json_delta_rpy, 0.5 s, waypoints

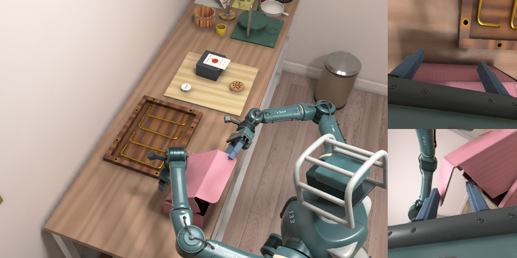R 427 -79 178, 0 99 -12, 57 -10 -82, 50. L 598 64 84, 24 -8 -97, 1 -100 8, 100. Base. Camera 57 747 1436, 34 -54 -77, -85 -53 0

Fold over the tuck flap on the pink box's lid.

{"right": {"position": {"x": -13.9, "y": 2.0, "z": 20.3}, "rotation": {"roll": -10.8, "pitch": -17.7, "yaw": 1.0}}, "left": {"position": {"x": -0.1, "y": -0.1, "z": 0.4}, "rotation": {"roll": 0.0, "pitch": -0.3, "yaw": 0.0}}, "base": {"forward": 0.0, "left": -0.1, "turn_left": 0.0}}
